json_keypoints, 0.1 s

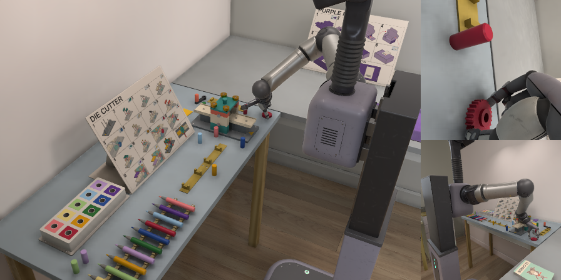R 390 -379 12, -29 -18 -94, 52 -85 0, 21, tips 13 16 104, 12 62 105, 5 37 53, -8 34 48. Base. Camera -127 1102 1007, 38 -72 -59, -88 -47 0
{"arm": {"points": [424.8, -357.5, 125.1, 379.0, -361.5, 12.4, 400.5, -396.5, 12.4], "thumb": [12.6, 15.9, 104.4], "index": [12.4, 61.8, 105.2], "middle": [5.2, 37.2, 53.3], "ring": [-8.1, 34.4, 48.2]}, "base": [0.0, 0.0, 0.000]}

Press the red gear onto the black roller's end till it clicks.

{"arm": {"points": [424.9, -358.1, 124.4, 383.1, -368.7, 11.7, 396.5, -390.5, 11.7], "thumb": [13.5, 23.5, 103.3], "index": [13.9, 54.3, 104.1], "middle": [5.2, 37.6, 52.5], "ring": [-8.1, 34.8, 47.9]}, "base": [0.1, 0.0, 0.000]}
